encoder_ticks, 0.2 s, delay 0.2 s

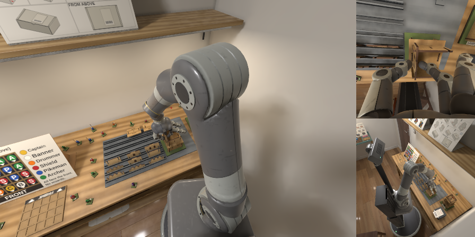R joints -33 19 -2 123 -22 46 96, 448 190 960, 5 -12 -99, 34 -93 13, 14, tips 0 -20 176, 30 111 168, 0 18 178, -30 117 163. Torso joints 780. Base. Camera 17 150 1645, 64 -5 -77, -8 -100 0
1677,2263,2024,3447,1794,2575,3143,14,0,-20,176,30,111,168,0,18,178,-30,117,163,780,0,0,2048

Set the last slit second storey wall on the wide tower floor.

1678,2238,2026,3440,1787,2612,3119,15,0,-20,176,30,120,161,0,18,178,-30,124,158,781,0,0,2048
